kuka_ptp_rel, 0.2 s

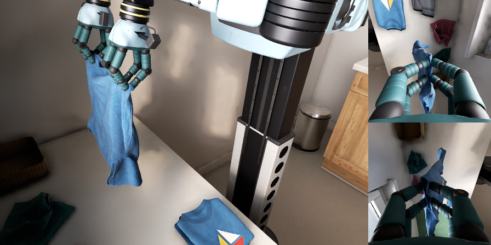R joints 77 52 -67 115 -105 96 60, 485 -186 482, 26 2 -96, -96 1 -26, 0, tips 19 -10 129, 19 6 127, -19 6 128, -19 -7 129. L joints 95 17 -87 96 -99 91 79, 485 -3 483, 25 0 -97, 97 1 25, 0, tips 20 9 128, 19 -7 128, -19 -9 129, -19 7 128. Torso joints 941. Base. Camera 728 520 759, -51 -65 -56, -79 61 3

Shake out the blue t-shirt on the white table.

R: PTP_REL {A1 0.12, A2 -0.12, A3 -0.03, A4 -0.08, A5 -0.06, A6 0.22, A7 0.09}
